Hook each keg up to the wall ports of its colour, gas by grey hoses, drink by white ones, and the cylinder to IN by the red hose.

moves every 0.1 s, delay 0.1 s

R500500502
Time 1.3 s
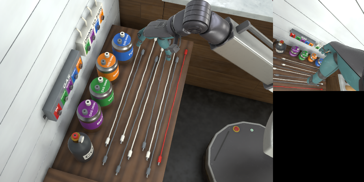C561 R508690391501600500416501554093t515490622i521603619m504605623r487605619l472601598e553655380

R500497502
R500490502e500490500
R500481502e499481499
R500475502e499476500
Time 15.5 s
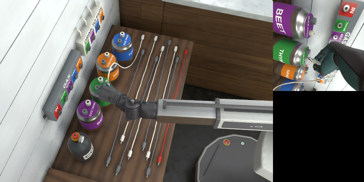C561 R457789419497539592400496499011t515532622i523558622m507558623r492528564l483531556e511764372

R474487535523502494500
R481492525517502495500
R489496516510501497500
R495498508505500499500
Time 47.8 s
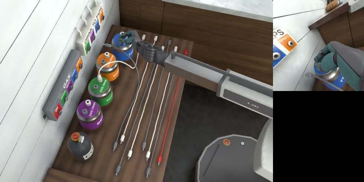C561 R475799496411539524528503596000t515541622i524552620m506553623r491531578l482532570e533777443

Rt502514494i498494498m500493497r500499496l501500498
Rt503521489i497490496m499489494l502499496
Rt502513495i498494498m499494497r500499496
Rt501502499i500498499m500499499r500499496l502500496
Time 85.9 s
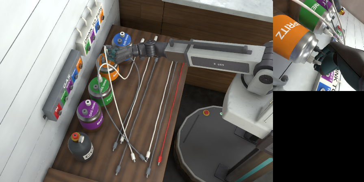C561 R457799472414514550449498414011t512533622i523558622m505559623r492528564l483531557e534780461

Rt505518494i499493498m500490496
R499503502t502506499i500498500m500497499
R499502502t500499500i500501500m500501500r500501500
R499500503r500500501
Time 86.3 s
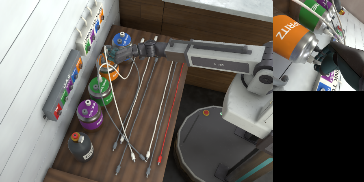C561 R457799472415514550449498414013t512532622i523559622m505560624r492529565l483531557e534780461

R499499503t501499499i500501500r500499500
R499498502m500501499r500500499
R499497502t500497500i500502501m500503500r500500499
R499490501501500500500t501496500i500505500m500506499r500500503l500500503
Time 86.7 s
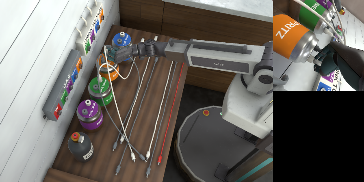C561 R457799472415514550449498414017t512530622i523561623m505562623r493528565l483531557e534779461

R500485501502500499500t502498500i500506500m501504499r499499505l500500504
R500489501t502500500i500504500m501502500r499502508l499500509
Ri500501500r499502507l499500505
Rr500501504l500500506
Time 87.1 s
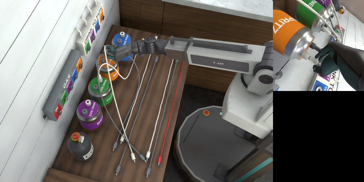C561 R457794472415514550449500414023t514528622i523566623m506566623r492530573l482531564e534775461

R500500501t501501500r500501503l500500505
Ri500497500m500497500r500502504l500501506
Rt501505500i500494499m500494499
Ri500494499
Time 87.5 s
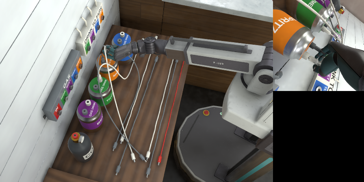C561 R457794472415514550449500414019t515530622i523563623m506564623r492531578l482532570e534775461

Ri500495499m500495500l500501501
Rt500501500i500502500m500496500
Rt500499500m500496500
Rm500495500
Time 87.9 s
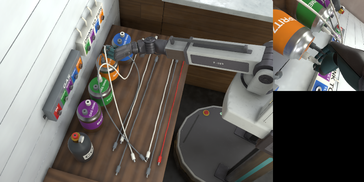C561 R457794472415514550449500414013t515532622i524563623m506558623r492532578l482532571e534775461

Ri500502500m500495500
Rm500495500
Ri500502501m500494500
Ri500502500m500494499
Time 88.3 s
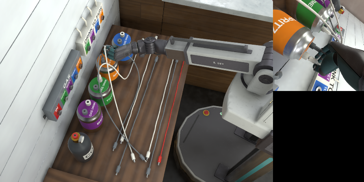C561 R457794472415514550449500414014t515531622i524565623m506554624r492532578l482532571e534775461

Rm500493499
Rt502517495i499492498m499491495r500499498l501500499
Rt503527490i498486497m498487493r500499496l501499496
Rl502499496
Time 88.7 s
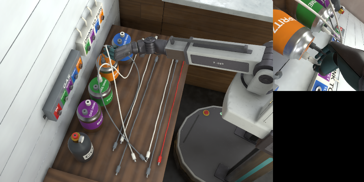C561 R457794472415514550449500414010t515531622i523562623m507551624r492531578l482532570e534775461

Rt504529487i499490497m497485491r500499496l502499496
Rt505534483i499487496m496481490r500499496l502500496
Rt506539479i498484494m495479487r500499496l501499496
Rt507542475i497482493m496476485r500499496l501499496
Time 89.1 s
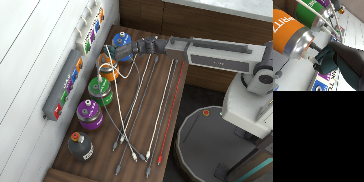C561 R457794472415514550449500414006t514534622i523558622m507551624r492530573l484531563e534775461

Rt508546470i496478491m496473482r500499496l500499496
Rt509547468i496477490m495472481r500499496
Rr500499496l500500498
Rt509548467r500499496l501501498
